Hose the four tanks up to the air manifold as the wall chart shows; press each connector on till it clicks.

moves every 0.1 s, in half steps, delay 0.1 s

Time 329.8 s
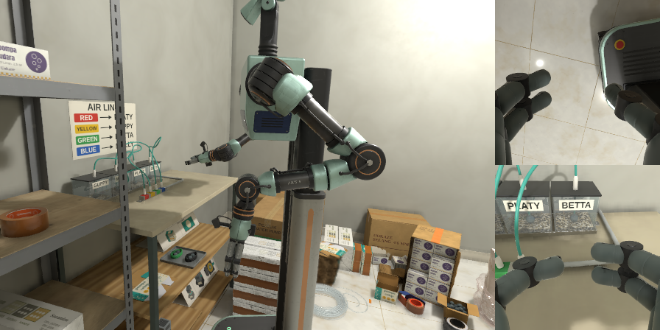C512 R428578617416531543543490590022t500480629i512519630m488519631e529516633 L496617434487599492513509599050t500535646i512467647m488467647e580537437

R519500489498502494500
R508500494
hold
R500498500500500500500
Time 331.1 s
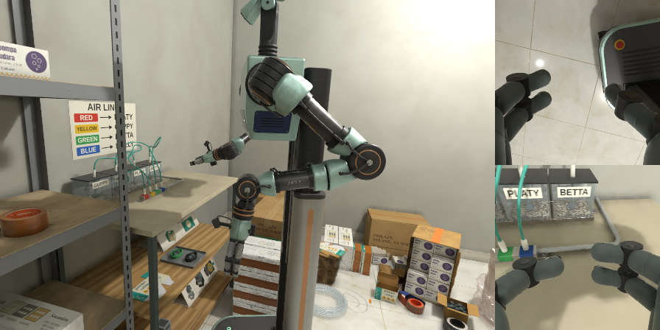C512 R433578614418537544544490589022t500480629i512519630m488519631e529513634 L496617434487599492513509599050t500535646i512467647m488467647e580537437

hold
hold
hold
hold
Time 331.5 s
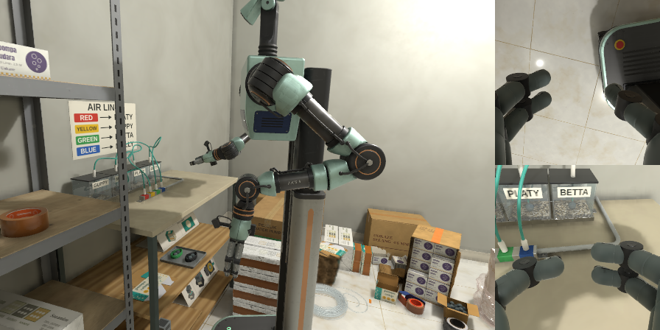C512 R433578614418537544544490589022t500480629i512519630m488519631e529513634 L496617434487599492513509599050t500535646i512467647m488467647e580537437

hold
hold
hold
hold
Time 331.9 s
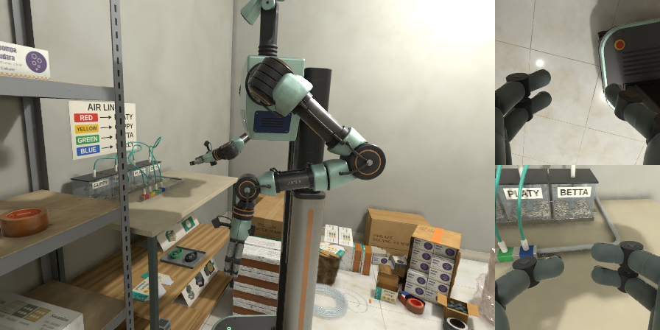C512 R433578614418537544544490589022t500480629i512519630m488519631e529513634 L496617434487599492513509599050t500535646i512467647m488467647e580537437

done
